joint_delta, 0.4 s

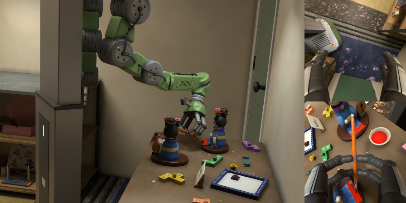R joints -7 -19 69 35 95 151 20, 375 -253 863, -44 -39 -81, -25 92 -30, 4, tips 18 -11 129, 18 9 129, -18 10 129, -18 -11 129. L joints 73 -20 21 107 54 -139 -134, 174 459 861, 0 0 -100, 42 91 0, 126, tips 18 74 147, 18 -74 147, -18 -74 147, -18 74 147. Torso joints 786. Base. Camera -588 -1533 1385, 50 83 -23, 86 -50 6

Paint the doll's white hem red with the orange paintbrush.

R502504498498502499498496t500507496i500486491m500484488r500515492 B500500500
